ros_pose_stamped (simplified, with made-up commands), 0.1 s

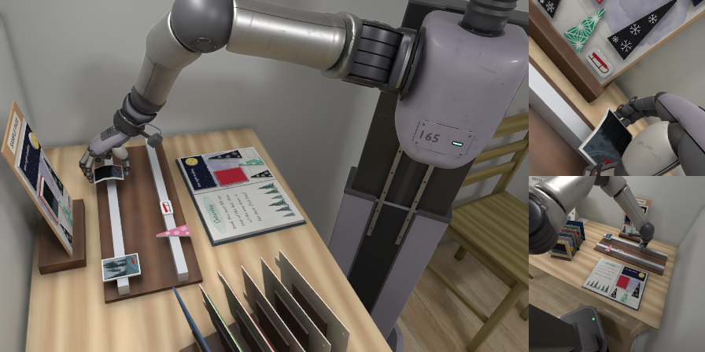R 197 -622 54, 0 -1 -100, 64 -77 0, 55, tips 12 7 104, 20 75 106, 5 74 105, -8 34 52. Base. Camera 764 -127 623, -77 -20 -61, -33 94 11
pose: {position: {x: 0.1969, y: -0.6222, z: 0.0540}, orientation: {x: 0.941, y: 0.339, z: -0.003, w: 0.002}}
gripper: {position: 0.0552}
thumb: {thumb_x: 0.0122, thumb_y: 0.0067, thumb_z: 0.1044}
index: {index_x: 0.0197, index_y: 0.0749, index_z: 0.1055}
middle: {middle_x: 0.0052, middle_y: 0.0741, middle_z: 0.1051}
ring: {ring_x: -0.0084, ring_y: 0.0338, ring_z: 0.0518}
base: {forward: 0.0000, left: 0.0000, turn_left: 0.000}

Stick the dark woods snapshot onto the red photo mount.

pose: {position: {x: 0.1961, y: -0.6224, z: 0.0609}, orientation: {x: 0.941, y: 0.338, z: -0.003, w: 0.002}}
gripper: {position: 0.0539}
thumb: {thumb_x: 0.0123, thumb_y: 0.0080, thumb_z: 0.1045}
index: {index_x: 0.0196, index_y: 0.0744, index_z: 0.1055}
middle: {middle_x: 0.0051, middle_y: 0.0730, middle_z: 0.1050}
ring: {ring_x: -0.0084, ring_y: 0.0339, ring_z: 0.0517}
